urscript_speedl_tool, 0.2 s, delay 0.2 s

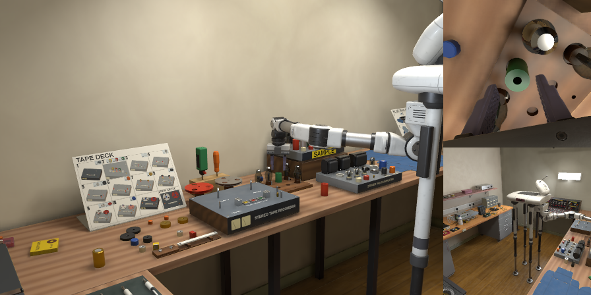R 270 522 1943, 0 100 0, 97 0 -24, 47. Base. Camera 610, -1 21 98, 100 3 0

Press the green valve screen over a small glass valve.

speedl(in_tool([0.001, -0.003, 0.081, 0.00, 0.00, 0.00]), a=5)
rq_move(147)
set_base([0.000, 0.000, 0.00])
